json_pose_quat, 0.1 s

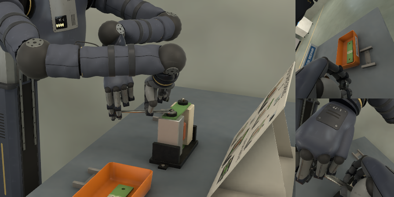R 514 -141 140, -16 1 -99, -56 82 10, 3, tips 18 33 106, 18 57 108, 6 45 64, -10 42 58, -21 41 52. L 444 -190 140, 11 8 -99, -57 82 0, 7, tips 14 -36 124, 23 -58 126, 6 -58 125, -10 -40 66, -22 -39 60. Base. Camera 1103 -1195 585, -46 83 -32, 87 50 3
{"right": {"position": [0.514, -0.141, 0.140], "rotation": [0.074, 0.297, -0.952, -0.028], "gripper": 0.003, "thumb": [0.018, 0.033, 0.106], "index": [0.018, 0.057, 0.108], "middle": [0.006, 0.045, 0.064], "ring": [-0.010, 0.042, 0.058], "little": [-0.021, 0.041, 0.052]}, "left": {"position": [0.444, -0.190, 0.140], "rotation": [0.066, -0.296, 0.953, 0.020], "gripper": 0.007, "thumb": [0.014, -0.036, 0.124], "index": [0.023, -0.058, 0.126], "middle": [0.006, -0.058, 0.125], "ring": [-0.010, -0.040, 0.066], "little": [-0.022, -0.039, 0.060]}, "base": [0.000, 0.000, 0.000]}

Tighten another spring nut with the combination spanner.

{"right": {"rotation": [0.074, 0.297, -0.951, -0.028], "gripper": 0.005, "thumb": [0.018, 0.031, 0.106], "index": [0.018, 0.058, 0.108], "ring": [-0.010, 0.042, 0.057]}, "left": {"gripper": 0.006, "thumb": [0.015, -0.038, 0.124], "index": [0.023, -0.056, 0.125], "middle": [0.006, -0.058, 0.126], "little": [-0.021, -0.039, 0.060]}}
